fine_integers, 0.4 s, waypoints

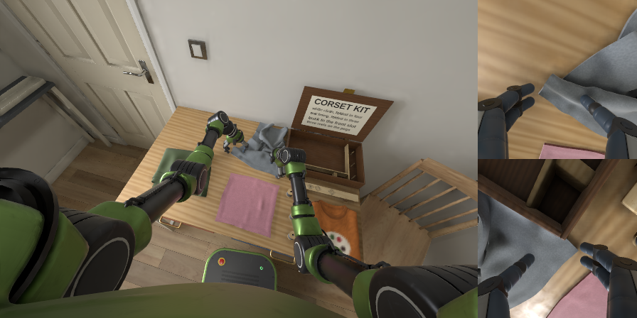R 588 -113 831, 2 1 -100, -87 -49 -2, 69, tips 0 -44 146, 12 43 147, -12 43 146. L 676 108 830, 0 -3 -100, 7 -100 3, 70, tips 0 44 145, 12 -43 147, -12 -42 147. Base. Head 8 58. Camera 104 10 1669, 52 7 -85, 14 -99 0
58801,-11275,83066,-26930,15818,-185,6940,0,-4389,14556,1152,4255,14667,-1151,4268,14641,67570,10767,83043,31138,1124,12,6955,0,4407,14539,1151,-4268,14666,-1152,-4247,14696,0,0,0,1409,10113

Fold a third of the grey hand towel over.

58778,-11271,82747,-26926,15819,-191,6993,0,-4416,14557,1151,4278,14664,-1151,4305,14643,66929,10899,82671,31196,-1694,-49,7005,0,4443,14535,1151,-4224,14661,-1152,-4212,14689,-1,-2,0,1385,10113
